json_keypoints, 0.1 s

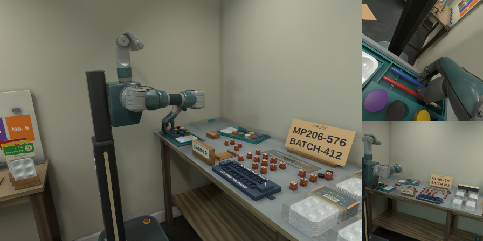R 345 167 27, 0 0 -100, -100 2 0, 5, tips 14 35 124, 23 55 125, 6 55 125, -10 43 56, -22 42 51. Base. Camera -199 -1186 488, 42 87 -25, 90 -44 -4
{"arm": {"points": [345.6, 167.2, 146.7, 357.9, 166.8, 26.6, 332.8, 167.2, 26.7], "thumb": [14.5, 34.8, 124.2], "index": [23.1, 54.7, 125.2], "middle": [5.7, 55.1, 125.2], "ring": [-10.2, 42.9, 55.6], "little": [-22.0, 42.0, 51.0]}, "base": [0.0, 0.0, 0.000]}

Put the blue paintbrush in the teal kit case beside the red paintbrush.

{"arm": {"points": [345.6, 167.2, 146.6, 357.9, 166.8, 26.6, 332.8, 167.2, 26.6], "thumb": [14.5, 33.8, 124.2], "index": [23.1, 55.7, 125.1], "middle": [5.7, 56.1, 125.2], "ring": [-10.5, 42.4, 56.1], "little": [-21.4, 41.5, 51.4]}}
